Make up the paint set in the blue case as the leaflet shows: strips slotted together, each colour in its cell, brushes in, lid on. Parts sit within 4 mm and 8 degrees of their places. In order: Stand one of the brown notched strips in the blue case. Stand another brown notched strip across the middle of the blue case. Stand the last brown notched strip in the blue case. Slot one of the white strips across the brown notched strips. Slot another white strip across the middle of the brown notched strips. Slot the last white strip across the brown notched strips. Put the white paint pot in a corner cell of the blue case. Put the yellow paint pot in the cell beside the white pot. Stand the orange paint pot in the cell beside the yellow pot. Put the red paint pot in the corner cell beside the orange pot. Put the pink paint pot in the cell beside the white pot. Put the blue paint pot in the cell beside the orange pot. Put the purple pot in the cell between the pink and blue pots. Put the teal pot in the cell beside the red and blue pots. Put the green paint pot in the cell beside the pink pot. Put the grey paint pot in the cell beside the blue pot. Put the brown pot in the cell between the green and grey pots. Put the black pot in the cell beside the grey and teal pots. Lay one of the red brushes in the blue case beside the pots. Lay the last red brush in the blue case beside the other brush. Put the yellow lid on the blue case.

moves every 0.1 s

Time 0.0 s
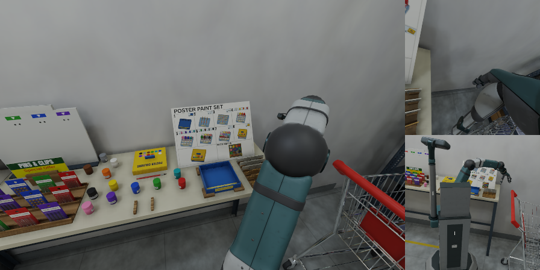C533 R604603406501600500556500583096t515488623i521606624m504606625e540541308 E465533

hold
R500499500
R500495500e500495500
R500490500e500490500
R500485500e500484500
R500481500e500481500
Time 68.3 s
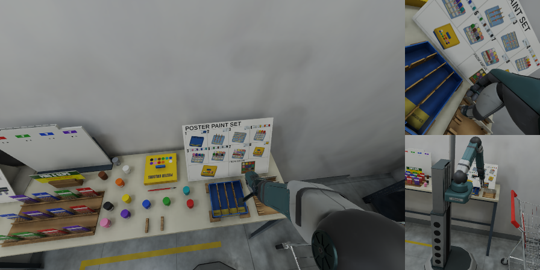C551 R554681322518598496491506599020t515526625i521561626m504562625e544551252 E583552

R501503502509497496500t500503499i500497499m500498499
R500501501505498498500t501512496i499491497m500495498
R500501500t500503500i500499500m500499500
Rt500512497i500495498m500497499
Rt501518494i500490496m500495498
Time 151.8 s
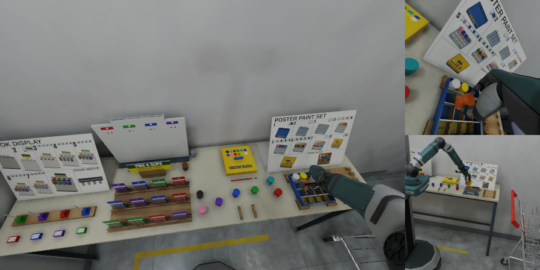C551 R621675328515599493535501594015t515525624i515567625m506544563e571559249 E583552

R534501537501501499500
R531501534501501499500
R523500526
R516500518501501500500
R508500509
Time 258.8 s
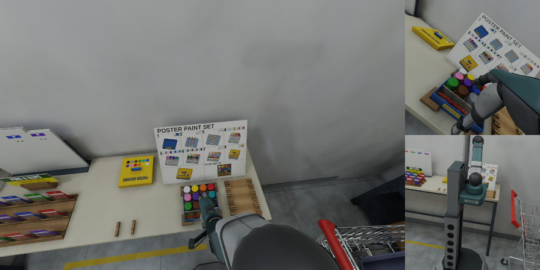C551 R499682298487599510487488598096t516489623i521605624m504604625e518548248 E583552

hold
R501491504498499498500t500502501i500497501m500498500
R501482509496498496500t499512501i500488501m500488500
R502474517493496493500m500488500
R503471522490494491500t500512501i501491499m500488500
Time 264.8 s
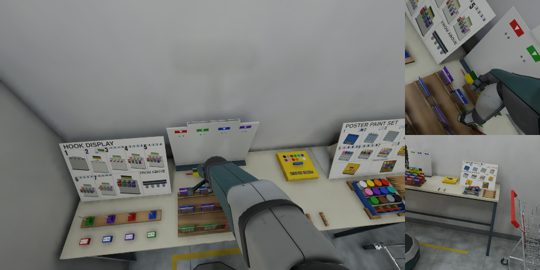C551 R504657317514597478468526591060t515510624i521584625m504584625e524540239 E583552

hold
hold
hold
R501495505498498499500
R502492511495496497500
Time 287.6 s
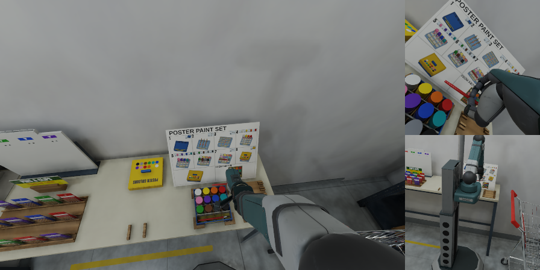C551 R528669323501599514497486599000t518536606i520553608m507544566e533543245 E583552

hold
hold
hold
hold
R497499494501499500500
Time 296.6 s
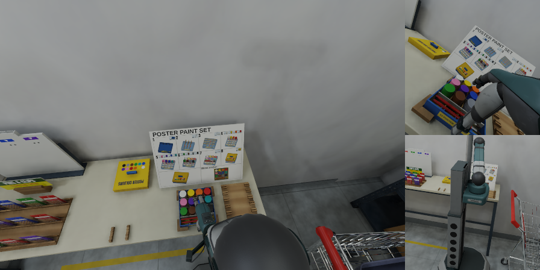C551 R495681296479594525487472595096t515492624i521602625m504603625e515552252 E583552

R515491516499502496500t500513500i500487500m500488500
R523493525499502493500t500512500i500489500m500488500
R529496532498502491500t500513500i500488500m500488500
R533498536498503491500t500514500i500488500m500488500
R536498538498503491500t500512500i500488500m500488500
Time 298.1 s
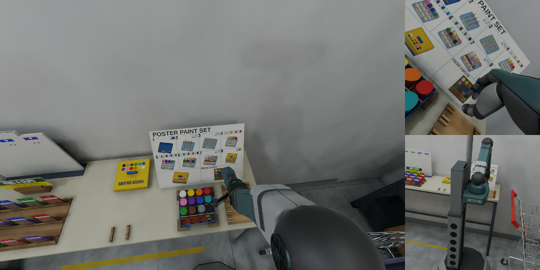C551 R527678330506598517488484598021t515529624i521564625m504566625e532551254 E583552

Rt500498500 B498500500
B494500500
B486500500
B478500500
B470500500
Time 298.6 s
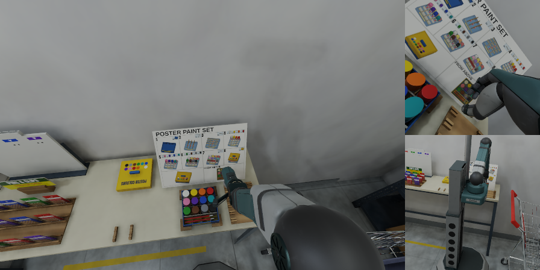C551 R527678330506598517488484598024t515527624i521566625m504567625e531552254 E583552

B464500500
B457500500
B451500500
B445500500
B440500500
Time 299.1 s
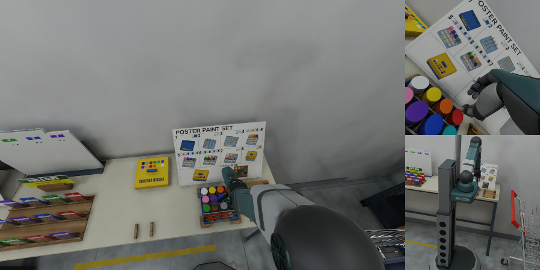C551 R527678330506598517488484598024t515527624i521566625m504567625e532552254 E583552

B435500500
B431500500
B428500500
B427500500
B425500500
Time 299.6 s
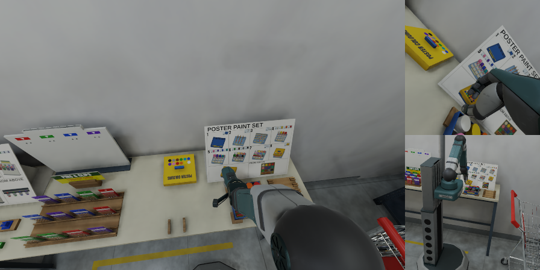C551 R527678330506598517488484598024t515527624i521566625m504567625e532552254 E583552

B424500500
B424500500
B425500500
B427500500
B429500500
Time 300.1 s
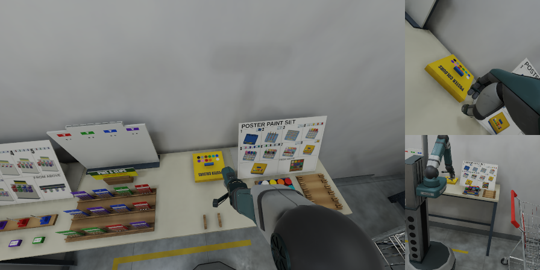C551 R527678330506598517488484598024t515527624i521566625m504567625e532552254 E583552

B432500500
B436500500
B441500500
B447500500
B453500500
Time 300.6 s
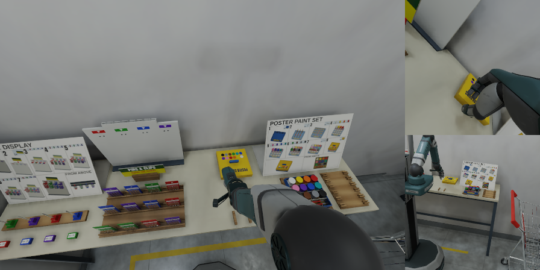C551 R527678330506598517488484598024t515527624i521566625m504567625e532551254 E583552

B459500500
B465500500
B473500500
B480500500
B488500500
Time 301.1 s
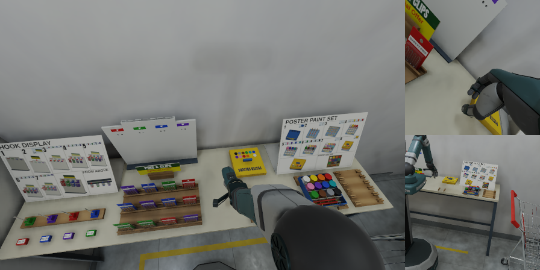C551 R527678330506598517488484598024t515527624i521566625m504567625e532551254 E583552

hold
hold
hold
hold
hold
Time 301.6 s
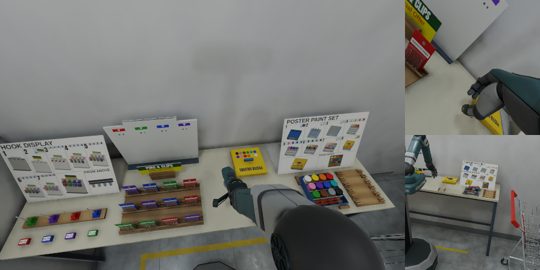C551 R527678330506598517488484598024t515527624i521566625m504567625e532552254 E583552

hold
R501499501500500500500
R505496505499500499500
R510493512499500498500
R519495521498501497500
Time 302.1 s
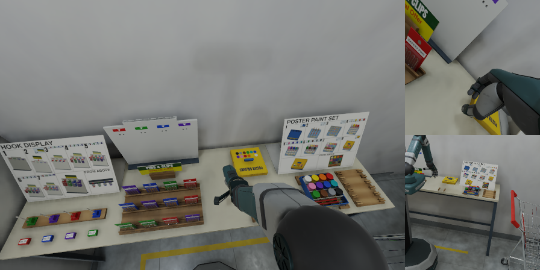C551 R529677332508598516488485598024t515527624i521566625m504567625e533551254 E583552

R526499530497501496500
R531502536496501495500
R533503539496500495500
R535504539496500495500
R534505538496500496500
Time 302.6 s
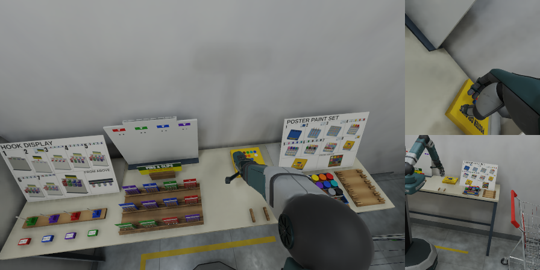C551 R544678350515598508488493599024t515527624i521566625m504567625e539560261 E583552

R532504536496500496500
R529503532497500497500
R522502524498500498500
R516502516498500499500
R508501508
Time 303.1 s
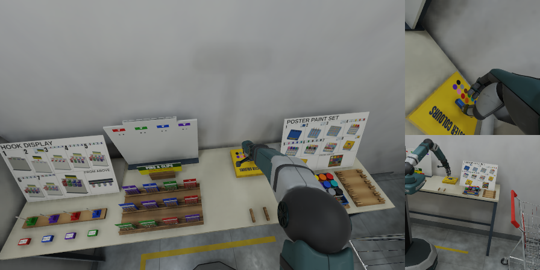C551 R557680364520598502488501599024t515527624i521566625m504567625e544571267 E583552

R503500503
R501500500501500500500
hold
hold
R504506500
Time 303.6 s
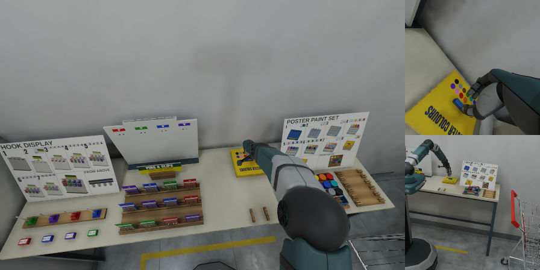C551 R558680365520598502489500599024t515527624i521566625m504567625e545572267 E583552

R507514500501500499500
R508519500
R506519500
R503516500
R501512500
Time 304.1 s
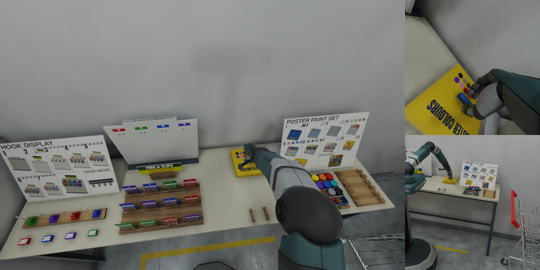C551 R561688365521598503489500599024t515527624i521566625m504567625e546577270 E583552

R500506500
hold
hold
R500500499500500500500t500505500i500496500m500496500
hold
Ri500496500m500496500
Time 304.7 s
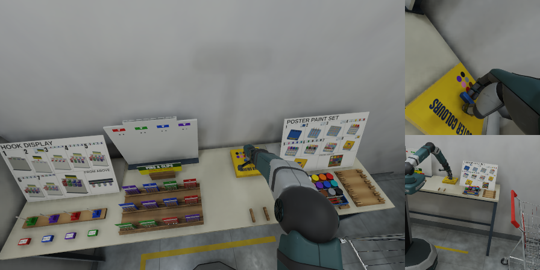C551 R561690365521598503489500599018t515530624i521563625m504564625e546579270 E583552

Rt500504500i500496500m500496500
Ri500496500m500496500
Rt500503500i500496500m500495500
Rt500504500i500495500m500495500
Rt499500500i500499500m499500500
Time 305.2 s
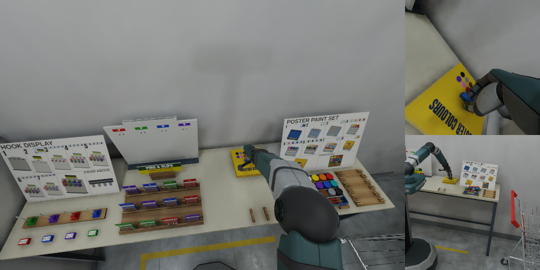C551 R561690365521598503489500599009t515534625i521558626m504558626e546579270 E583552

Rt501507498i500496498m500499499
Rt501515495i500492497m500497498
R500499500t502519493i499489495m501494497
R500493500
R500486500t502518493i499488495m500493497
R500479500
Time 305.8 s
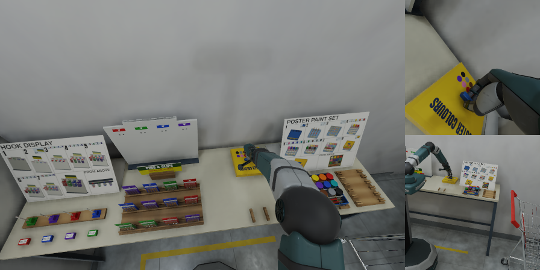C551 R561687365521598503489500599007t515536624i520558625m504558625e546577269 E583552

R500476500
R500479500
R500484499
R500491499
hold
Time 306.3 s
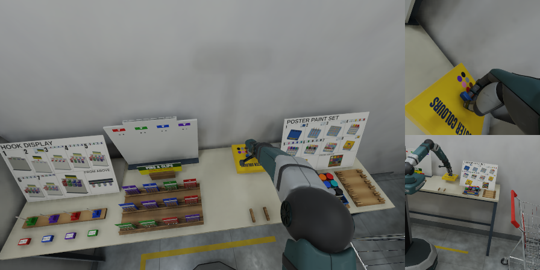C551 R561679365521598503489500599007t515536624i520558625m504558625e546571267 E583552

hold
hold
R500494499499502502500
R499489497498505504500
R498487495497509507500
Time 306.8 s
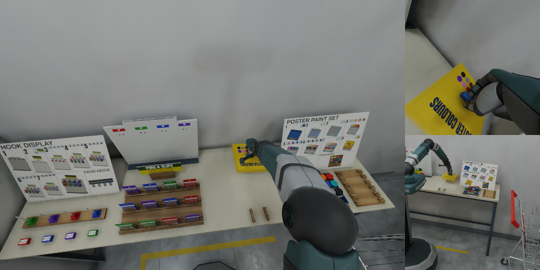C551 R561676364517598500493501600007t515536624i521558625m504558625e546570266 E583552

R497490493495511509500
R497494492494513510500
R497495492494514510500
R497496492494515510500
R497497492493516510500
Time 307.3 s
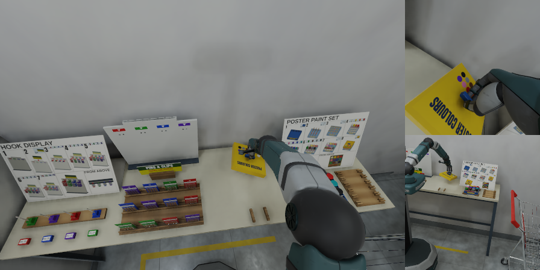C551 R558673359498599488517512598007t515536624i521558625m504558625e546568265 E583552

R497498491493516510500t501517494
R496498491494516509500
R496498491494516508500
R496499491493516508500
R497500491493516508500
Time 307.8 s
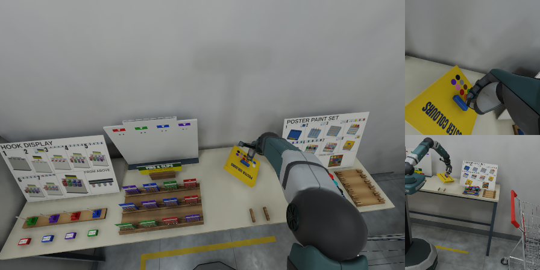C551 R556673355477595480541528587000t515544621i520553623m504553623e546567265 E583552

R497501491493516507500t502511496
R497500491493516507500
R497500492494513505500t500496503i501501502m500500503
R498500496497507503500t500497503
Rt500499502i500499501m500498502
